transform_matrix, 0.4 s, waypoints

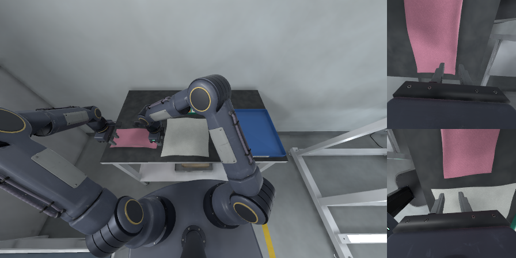R 425 116 831, 0 0 -100, 98 -18 0, 34. L 471 368 831, 1 0 -100, -98 18 -1, 34. Base. Camera 43 -10 1474, 55 -10 -83, -17 -99 0
right matrix: 0.176 0.984 0.003 0.425 0.984 -0.176 -0.002 0.116 -0.001 0.003 -1.000 0.831; gripper: 0.034
left matrix: -0.179 -0.984 0.006 0.471 -0.984 0.179 0.000 0.368 -0.001 -0.006 -1.000 0.831; gripper: 0.034
base: 0.000 0.000 0.000

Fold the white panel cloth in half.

right matrix: 0.167 0.986 0.000 0.443 0.986 -0.167 -0.003 -0.045 -0.003 0.001 -1.000 0.833; gripper: 0.042
left matrix: -0.162 -0.987 -0.005 0.486 -0.987 0.162 0.001 0.206 0.000 0.005 -1.000 0.833; gripper: 0.042
